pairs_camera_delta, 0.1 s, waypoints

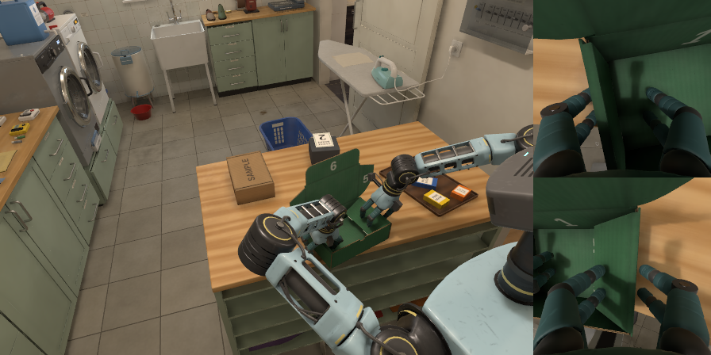R 352 129 1098, -17 68 71, 86 -24 45, 44, tips 19 -30 131, 19 30 131, -19 30 131, -19 -31 131. L 173 216 1072, 1 58 82, 95 -26 17, 62, tips 19 39 131, 19 -39 131, -19 -39 131, -19 38 131. Base. Camera 1756, -8 -78 -62

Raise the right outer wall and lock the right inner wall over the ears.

R: position x=+0 y=+5 z=+6 rotation rx=+1.1 ry=+2.6 rz=-2.3 grip=-9 thumb thumb_x=+0 thumb_y=+5 thumb_z=+0 index index_x=+0 index_y=-5 index_z=+0 middle middle_x=+0 middle_y=-5 middle_z=+0 ring ring_x=+0 ring_y=+1 ring_z=+0 | L: position x=+1 y=+7 z=+5 rotation rx=-0.4 ry=-1.0 rz=+1.9 grip=+1 thumb thumb_x=+0 thumb_y=+0 thumb_z=+0 index index_x=+0 index_y=-1 index_z=+0 middle middle_x=+0 middle_y=+0 middle_z=+0 ring ring_x=+0 ring_y=+9 ring_z=+1 | base forward=+0 left=+0 turn_left=+0.0
